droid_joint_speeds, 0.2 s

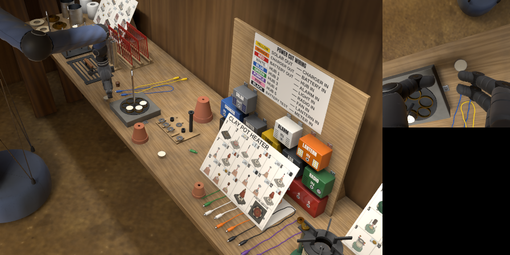R joints 83 81 -102 114 -70 -13 52, 563 -588 74, 7 -3 -100, 35 94 0, 44, tips 0 -34 159, 15 32 160, -15 32 160. Torso joints 873. Base. Camera -228 -2440 1439, 45 63 -63, 82 -57 1

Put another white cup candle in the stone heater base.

[-0.12, -0.17, 0.02, 0.11, -0.01, -0.13, 0.77, 0.71, 0.000, 0.000, 0.000, 0.000, 0.000, 0.000, 0.000, 0.000, 0.000, 0.001, 0.000, 0.000, 0.00]
